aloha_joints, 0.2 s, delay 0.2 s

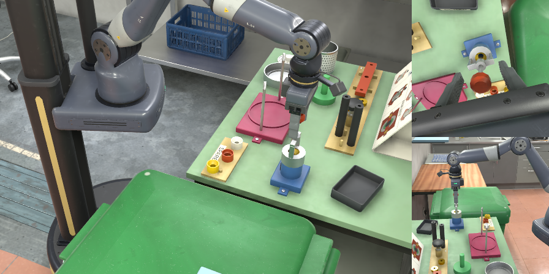R joints 32 47 52 0 81 169, 549 -316 1027, 0 0 -100, -35 -94 -1, 66. Torso joints 510. Base. Camera 387 -1291 1768, -4 78 -63, 100 6 0
[0.558, 0.825, 0.899, -0.003, 1.410, 2.945, 0.60, 0.510, 0.000, 0.000, 0.000]

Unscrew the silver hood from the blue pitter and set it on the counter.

[0.558, 0.864, 0.949, -0.008, 1.331, 2.946, 0.60, 0.510, 0.000, 0.000, 0.000]
